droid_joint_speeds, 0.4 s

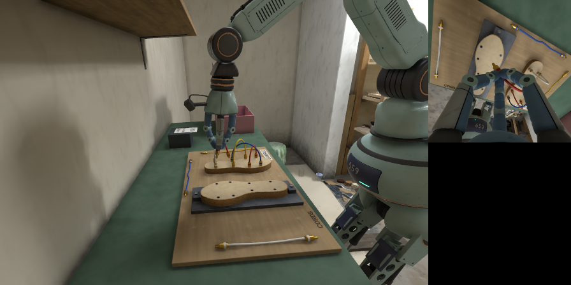R joints -6 29 88 -2 50 103, 557 59 179, 9 -1 -100, -10 -100 0, 0, tips 0 -8 146, 9 3 147, -5 3 148. Torso joints 289. Base. Camera 593 605 393, -4 -93 -36, -100 6 -5

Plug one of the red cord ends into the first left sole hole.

[-0.54, 0.48, -0.47, -1.01, 0.56, 0.52, 1.00, 0.000, 0.000, 0.000, 0.000, 0.000, 0.000, 0.000, 0.000, 0.000, 0.000, 0.000, 0.000, 0.000]
